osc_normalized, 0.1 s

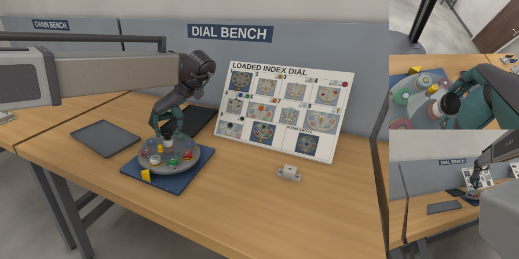R 650 -178 119, 0 0 -100, -58 82 0, 43, tips 15 19 122, 24 77 123, 6 76 123, -8 32 78, -18 32 70. Base. Camera 138 -590 494, 74 45 -50, 50 -86 -3

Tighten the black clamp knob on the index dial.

[0.000, 0.000, 0.000, 0.000, 0.000, 0.000, 0.29, 0.000, 0.000, 0.000, 0.000, -0.007, 0.000, 0.000, -0.009, 0.000, 0.000, 0.000, 0.000, 0.000, 0.000, 0.000, 0.000, 0.000, 0.000]
